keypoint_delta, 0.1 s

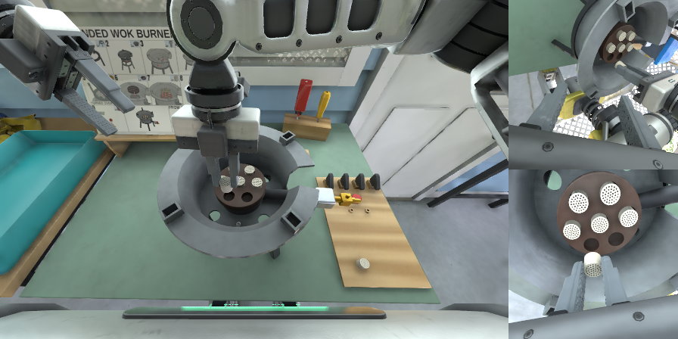R -51 247 172, -2 98 -22, 100 0 -8, 20. L -225 162 234, 59 74 -33, 78 -63 0, 62. Base. Head 0 52. Camera 496, 0 79 62, 100 0 0

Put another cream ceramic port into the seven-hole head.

R500522499520501501479501504 B500500500 E501499
